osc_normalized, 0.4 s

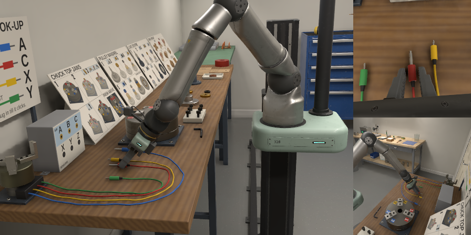R 391 -500 17, 4 -64 -77, -100 -6 0, 22. Camera 1409 -103 484, -93 -20 -29, -20 98 -5

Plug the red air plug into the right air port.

[0.000, -0.002, 0.000, 0.000, 0.000, 0.000, 1.00]
